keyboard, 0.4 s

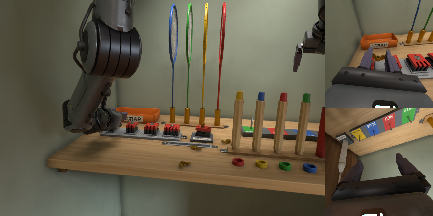R 499 50 832, 18 82 54, -94 -2 34, 94. L -164 234 919, 20 14 97, 94 26 -23, 37. Base. Camera 318, 0 22 97, 100 -1 0

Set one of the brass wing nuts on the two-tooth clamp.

L> a25 f4 w16 i4 q1 l14 x37
